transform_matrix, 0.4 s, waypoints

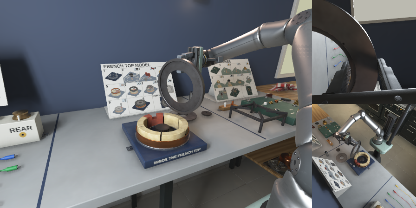R 512 22 1161, -33 94 -6, -3 5 100, 45. Base. Camera -40 387 1236, 85 -40 -34, -43 -90 1
matrix: -0.944 -0.026 -0.329 0.512 -0.330 0.054 0.942 0.022 -0.006 0.998 -0.059 1.161; gripper: 0.045
base: 0.000 0.000 0.000

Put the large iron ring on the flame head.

matrix: -0.941 -0.160 -0.297 0.484 -0.338 0.437 0.834 0.100 -0.004 0.885 -0.465 1.127; gripper: 0.030
